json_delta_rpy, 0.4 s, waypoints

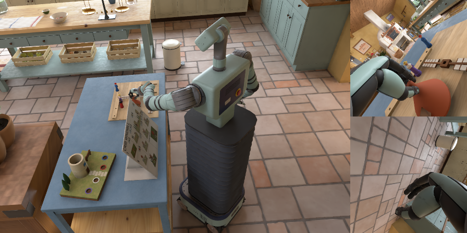R 142 -598 657, -50 -61 -61, 86 -34 -36, 30, tips 13 18 105, 17 61 105, 4 60 106. L 653 102 918, 31 11 -94, -89 -31 -33, 8, tips 13 -27 104, 17 -48 105, 3 -48 105. Base. Camera -644 971 2134, 52 -51 -68, -74 -67 -6

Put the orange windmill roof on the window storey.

{"right": {"position": {"x": 0.1, "y": -0.1, "z": -0.1}, "thumb": {"thumb_x": 0.1, "thumb_y": 0.0, "thumb_z": 0.0}, "index": {"index_x": 0.0, "index_y": -0.8, "index_z": 0.0}}, "left": {"position": {"x": -0.1, "y": 0.5, "z": 4.3}, "rotation": {"roll": 0.0, "pitch": -0.1, "yaw": 0.0}, "grip": 0.00, "thumb": {"thumb_x": 0.1, "thumb_y": -8.0, "thumb_z": -2.6}, "index": {"index_x": -0.4, "index_y": 5.0, "index_z": -1.8}, "middle": {"middle_x": 0.2, "middle_y": 3.0, "middle_z": -1.7}}}
